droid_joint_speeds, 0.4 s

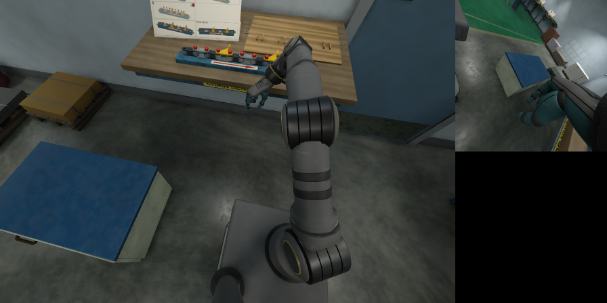R joints -29 42 -29 68 53 91 -119, 493 186 868, 0 0 -100, -42 91 0, 13, tips 12 21 104, 12 58 106, 5 36 63. Torso joints 413. Base. Head 13 60. Camera 5 174 1369, 49 11 -87, 23 -97 0

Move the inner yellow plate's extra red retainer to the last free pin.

[-0.01, -0.01, -0.01, 0.01, 0.00, 0.00, 0.00, 0.84, 0.000, 0.000, 0.000, 0.000, 0.000, 0.000, 0.000, 0.000, 0.000, -0.089, 0.000, 0.000, 0.000, 0.00, 0.00]
